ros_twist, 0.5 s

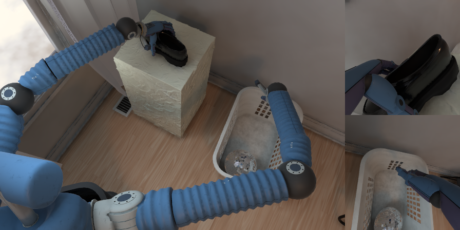R 476 -933 415, -8 49 -87, 14 -86 -50, 47, tips 78 101 98, 36 157 114, 6 170 120, -24 160 116. L 823 -533 687, -3 -26 -97, -51 84 -21, 113, tips 15 23 140, 23 -106 142, 6 -106 142, -11 -107 138. Camera 19 -392 1713, 40 -8 -91, -26 -97 -2

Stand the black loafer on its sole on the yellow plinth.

right_twist: {linear: {x: 0.000, y: 0.000, z: 0.000}, angular: {x: 0.00, y: 0.00, z: 0.00}}
right_gripper: {position: 0.048}
right_thumb: {thumb_x: 0.000, thumb_y: 0.000, thumb_z: 0.000}
right_index: {index_x: 0.000, index_y: 0.000, index_z: 0.000}
right_middle: {middle_x: 0.000, middle_y: 0.000, middle_z: 0.000}
right_ring: {ring_x: 0.000, ring_y: 0.000, ring_z: 0.000}
left_twist: {linear: {x: -0.017, y: 0.013, z: 0.176}, angular: {x: 0.00, y: 0.00, z: 0.00}}
left_gripper: {position: 0.113}
left_thumb: {thumb_x: 0.000, thumb_y: 0.000, thumb_z: 0.000}
left_index: {index_x: 0.000, index_y: 0.000, index_z: 0.000}
left_middle: {middle_x: 0.000, middle_y: 0.000, middle_z: 0.000}
left_ring: {ring_x: 0.000, ring_y: 0.000, ring_z: 0.000}
